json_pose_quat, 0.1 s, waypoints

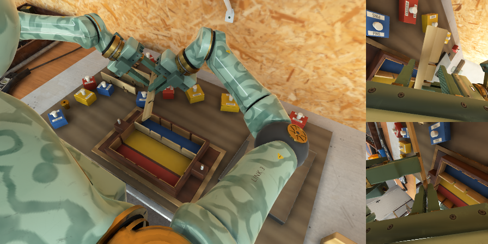R 486 68 183, -36 61 -70, 35 -61 -71, 5. L 527 108 181, 36 -61 -71, 36 -61 70, 49. Base. Camera 114 -270 639, 53 34 -78, 54 -84 0
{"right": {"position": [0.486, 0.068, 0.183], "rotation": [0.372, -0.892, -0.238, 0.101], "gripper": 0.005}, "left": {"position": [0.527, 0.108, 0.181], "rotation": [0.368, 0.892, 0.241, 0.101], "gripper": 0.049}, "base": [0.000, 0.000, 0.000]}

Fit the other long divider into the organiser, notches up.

{"right": {"position": [0.487, 0.067, 0.183], "rotation": [0.371, -0.891, -0.242, 0.101], "gripper": 0.000}, "left": {"position": [0.526, 0.110, 0.183]}}
